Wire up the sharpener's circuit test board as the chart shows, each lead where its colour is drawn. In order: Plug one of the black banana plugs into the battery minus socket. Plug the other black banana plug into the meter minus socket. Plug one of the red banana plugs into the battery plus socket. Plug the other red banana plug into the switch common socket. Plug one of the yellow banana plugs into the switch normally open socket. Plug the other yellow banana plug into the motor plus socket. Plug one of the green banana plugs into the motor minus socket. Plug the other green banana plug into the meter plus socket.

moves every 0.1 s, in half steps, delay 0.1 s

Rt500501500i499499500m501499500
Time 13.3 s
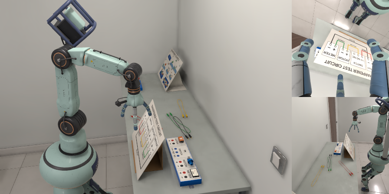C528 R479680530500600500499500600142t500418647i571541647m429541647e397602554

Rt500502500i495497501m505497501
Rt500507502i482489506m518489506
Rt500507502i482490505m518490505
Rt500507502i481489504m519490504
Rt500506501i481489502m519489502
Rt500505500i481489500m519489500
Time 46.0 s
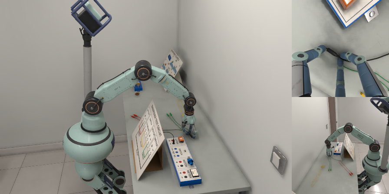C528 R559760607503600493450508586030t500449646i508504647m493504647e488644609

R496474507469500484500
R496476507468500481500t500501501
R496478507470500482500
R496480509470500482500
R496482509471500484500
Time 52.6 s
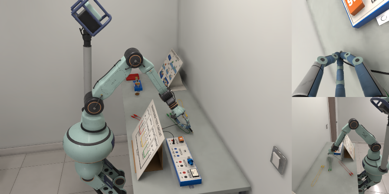C528 R558748610554575462461562568000t500492649i506504649m493503647e474629619

R518462457511506511500
R512466447512506509500
R505472441512504509500
R502478438512504509500
R500480438510506509500
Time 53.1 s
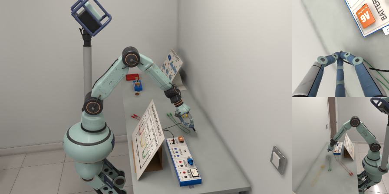C528 R562739597545584469459550576000t500492649i506504649m493503647e471625610

R498484437510506511500
R496484435510504511500
R496484431510504511500
R495486426510506511500
R492488419511506511500
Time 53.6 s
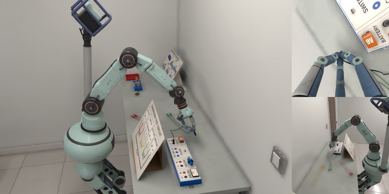C528 R561735579536590475459539582000t500492649i506504649m493503647e470624601

R491486411511506511500
R487486401511508513500
R485488401513508514500
R485490401513508514500
R483492398511508513500
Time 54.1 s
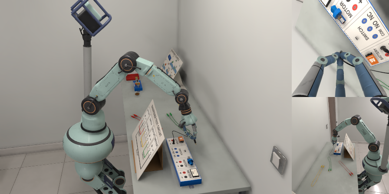C528 R557731553524596483461525589000t500492649i506504649m493503647e472628588

R481494398511508513500
R479494399510508515500
R477496399510508515500
R475500398512508516500
R472502402512510516500
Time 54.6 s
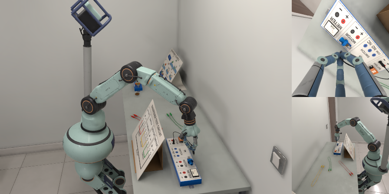C528 R552730526509599493466510593000t500492649i506504649m493503647e476640571

R469504405510510515500i489493494m508496496
R465508414510508515500i490493494
R462516434510508515500t500510495i489493493m509496495
R466524456507508514500i488492493m509495495
R481534478t500509495i490493494m508496496
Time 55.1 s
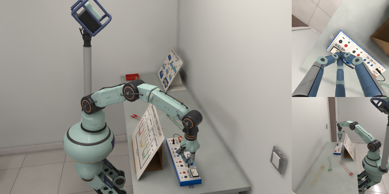C528 R542733503494600504474495596000t500492649i506504649m493503647e479657555

R495534495m507497496
R500520500500500500500i490494494
Rt500509496
R500500500
hold
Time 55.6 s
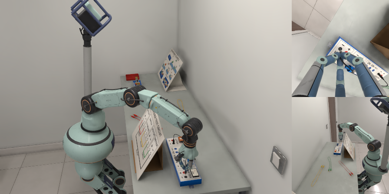C528 R540738502492600504475494597000t500492649i506505649m493504647e479659554

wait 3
R500502500
R501506498
R499510498
R499510496
R501510498
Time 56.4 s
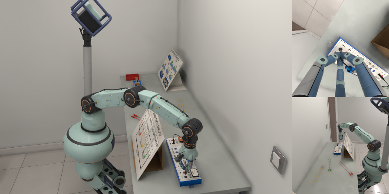C528 R540739502492600504475494597000t500492649i506505649m493504647e479660553

R502512501
R503510503
R503508503
R501506502
R501506502
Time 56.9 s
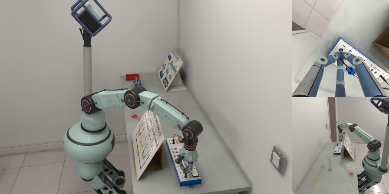C528 R541742502492600504475494597000t500492649i506505649m493504647e480661553

R501506504
R503508505
R503508503
R499498498t500510495i489492493m509495495
R497498497
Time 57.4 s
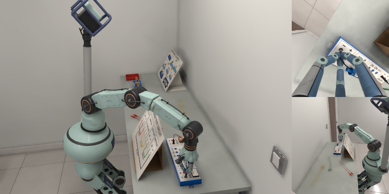C528 R541743503493600504475494597000t500493649i506505649m493504647e480661554

hold
hold
hold
hold
R499502502501500498500t500508496i491493495m507496497
R500502506498500493500
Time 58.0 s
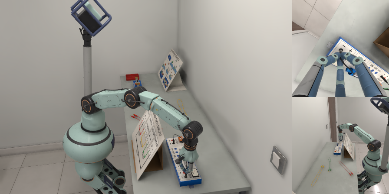C528 R541743502493600504475494597000t500493649i506505649m493504647e480661554

R499502510496500493500t500509496i489493494m508496496
R497504510495500495500t500510495i488492493m509495495
R499508504499500498500i489493494m508496496
R500510500i488493493m509495495
R501512498
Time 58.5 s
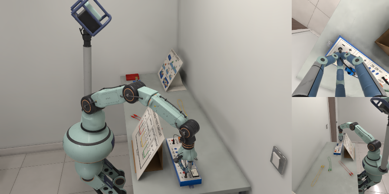C528 R541743504497600502475498597000t500492649i506504649m493503647e478655556

hold
R500508500
R500510500
R500512500
R500512500
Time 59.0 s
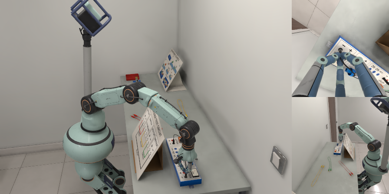C528 R541744504497600502475498597000t500493648i506504649m493503647e478656556

R500514500
R500514500
R500516500
R500516500
R500518500
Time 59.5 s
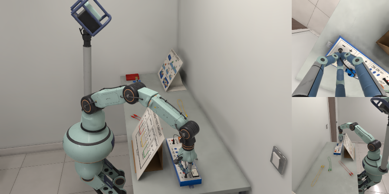C528 R541745504497600502475498597000t500493648i506504649m493503647e478656556

R500518500
R500520500
hold
R500516500
R500518500
R500520500
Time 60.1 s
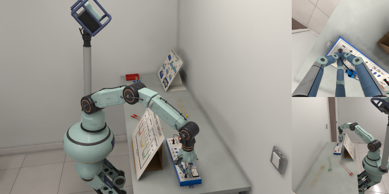C528 R541746504498600502475498597000t500493648i506505649m493504647e479656556

R500522500
R500524500
R500528500
R502502499500500500500
R501500498
R501506498
hold
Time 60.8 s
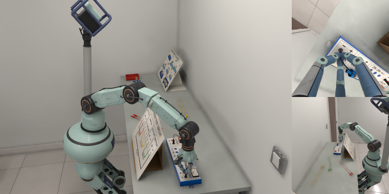C528 R541746504498600502475498597000t500493648i506505649m493504647e478656556

hold
hold
R500508500501500502500
R500510500
hold
hold
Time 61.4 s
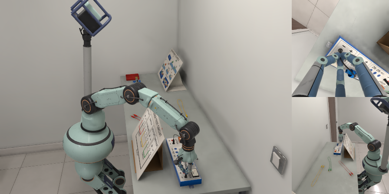C528 R541746504497600502475497597000t500493648i506505649m493504647e479656556

R500506500
R500500500
R501498498
R501496498
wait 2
Rt500511495i487492493m510494495
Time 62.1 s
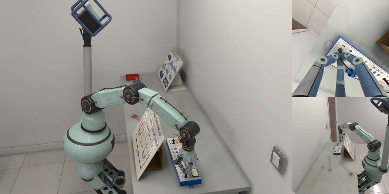C528 R541745504497600502475497597000t500493649i506504649m493504647e479656556

Rt500510495i488492493m509495495
Rt500497500i503501500m498502500
hold
Rt500497500i502502500m498502500
Rt500497500i503501500m497501500
Rt500497500i503501500m497501500
Rt500497500i503501500m497501500
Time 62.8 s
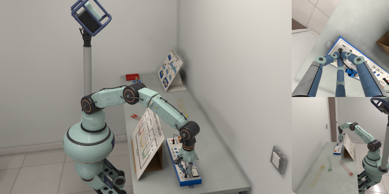C528 R541745504497600502475497597005t500489648i509506649m491506647e479656556

Rt500497500i503501500m497502500
Rt500497500i503501500
Rt500497499i503501500m498502500
Rt500497499i503502500m497502500
Rt500497499m498501500
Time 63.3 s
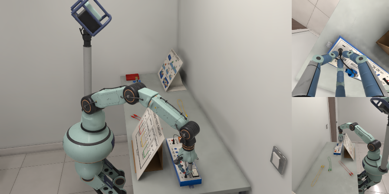C528 R541745504497600502475497597015t500484648i513507649m487508647e479656556

Rt500497499i502502500
Rt500497499i503501500
R500496500t500497499
R498470499t500496500i501500500
R498442501t500495500i500500499
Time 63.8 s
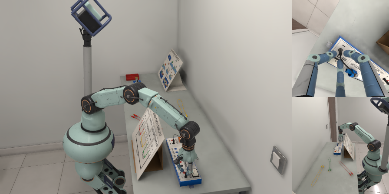C528 R541744504497600502475497597022t500480646i517509649m485509647e478655556

R496420507500508500500t500495500
R494406513498518499500t500494500i499500499
R489400524498524501500t500494501i499500499
R484406537499528502500t500493501
R479410548499530502500t500493501
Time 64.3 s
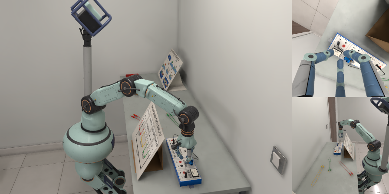C528 R539720508497600501488499599027t500471647i515509647m485508647e473642562

R475418557498532501500t500494500
R471426565498532501500t500494500
R468430572498534501500t500494500
R465436578499536502500t500494500
R465446580499536502500t500494500
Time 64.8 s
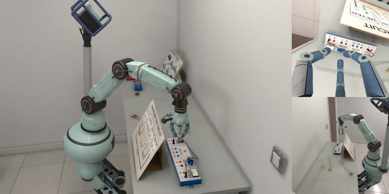C528 R531699525497600499520501598033t500461647i515509647m485508647e461623577

R463450583498536501500t500494500
R462456587498534501500t500494500
R460460591499536502500t500494500
R460466589499536502500t500495499
R460472591499536502500t500496499
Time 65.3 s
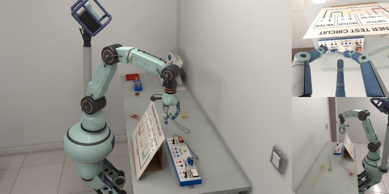C528 R521686548497600498551503586039t500452647i515509647m485509647e446610594

R460476591498536501500
R459480593498536501500t500499500
R461484593499536502500
R461490593499536502500
R458492595498536499500
